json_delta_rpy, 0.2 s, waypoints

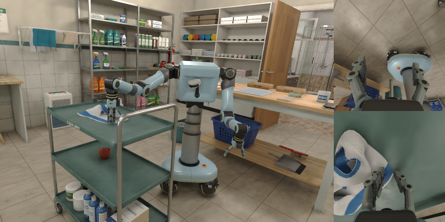R 602 -570 818, -2 -4 -100, 98 20 -3, 25. L 450 241 561, -23 0 -97, 0 -100 0, 104. Camera 1790 -269 1233, -96 2 -27, 0 100 6

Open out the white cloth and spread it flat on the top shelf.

{"right": {"position": {"x": -6.1, "y": -1.2, "z": -3.6}, "rotation": {"roll": 0.2, "pitch": 0.5, "yaw": 0.0}, "grip": 0.17}, "left": {"position": {"x": 0.2, "y": -0.2, "z": 0.0}}}
